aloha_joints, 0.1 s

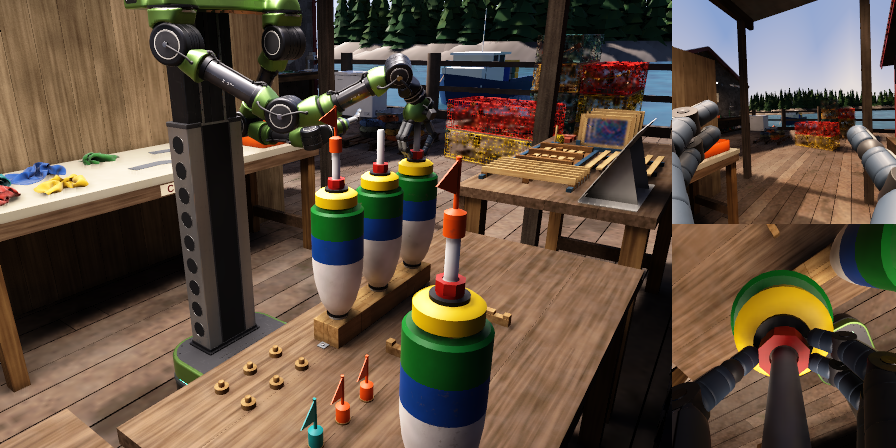R joints -26 53 64 23 -85 146, 693 121 421, 0 -1 -100, -43 -90 1, 38, tips 0 -29 145, 12 28 147, -12 26 146. L joints 0 -42 135 -102 -74 161, 176 441 470, -39 84 38, 88 46 -12, 108, tips 0 63 145, 12 -62 147, -12 -62 146. Torso joints 677. Base. Camera 1431 -1162 726, -59 73 -34, 78 63 -1
[-0.005, -0.737, 2.353, -1.783, -1.298, 2.802, 0.85, 0.000, 0.063, 0.145, 0.012, -0.062, 0.147, -0.012, -0.062, 0.146, -0.448, 0.930, 1.110, 0.407, -1.478, 2.545, 0.30, 0.000, -0.029, 0.145, 0.012, 0.028, 0.147, -0.012, 0.026, 0.146, 0.677, 0.000, 0.000, 0.000]

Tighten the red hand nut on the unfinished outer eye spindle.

[-0.003, -0.736, 2.353, -1.782, -1.295, 2.802, 0.86, 0.000, 0.064, 0.145, 0.012, -0.062, 0.146, -0.012, -0.062, 0.146, -0.412, 1.055, 0.854, 0.671, -1.676, 1.971, 0.37, 0.000, -0.033, 0.145, 0.012, 0.030, 0.147, -0.012, 0.032, 0.146, 0.677, 0.000, 0.000, 0.000]
